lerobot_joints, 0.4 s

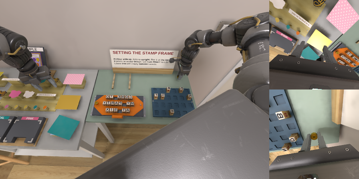R joints 85 62 -122 78 -53 5 -135, 460 -576 60, 0 0 -100, 89 -46 1, 23. L joints 93 6 -119 44 -71 22 124, 672 192 184, 0 0 -100, -13 -99 0, 63. Torso joints 838. Base. Head -28 55. Camera 114 -35 716, 50 -27 -82, -47 -88 0
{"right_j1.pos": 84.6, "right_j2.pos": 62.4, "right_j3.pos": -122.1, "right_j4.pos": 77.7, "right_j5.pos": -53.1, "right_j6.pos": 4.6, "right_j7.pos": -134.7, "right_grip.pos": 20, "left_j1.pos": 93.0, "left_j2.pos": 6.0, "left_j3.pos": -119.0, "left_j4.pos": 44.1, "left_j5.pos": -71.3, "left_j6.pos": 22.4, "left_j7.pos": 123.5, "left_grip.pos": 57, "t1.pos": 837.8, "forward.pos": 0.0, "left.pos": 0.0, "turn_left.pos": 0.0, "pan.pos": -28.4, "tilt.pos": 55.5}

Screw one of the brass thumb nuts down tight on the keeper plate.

{"right_j1.pos": 89.0, "right_j2.pos": 59.4, "right_j3.pos": -124.0, "right_j4.pos": 98.0, "right_j5.pos": -55.5, "right_j6.pos": -5.0, "right_j7.pos": -144.8, "right_grip.pos": 0, "left_j1.pos": 89.4, "left_j2.pos": 3.8, "left_j3.pos": -112.8, "left_j4.pos": 59.5, "left_j5.pos": -69.8, "left_j6.pos": 11.0, "left_j7.pos": 136.6, "left_grip.pos": 31, "t1.pos": 840.4, "forward.pos": 0.0, "left.pos": 0.0, "turn_left.pos": 0.0, "pan.pos": -28.3, "tilt.pos": 55.5}
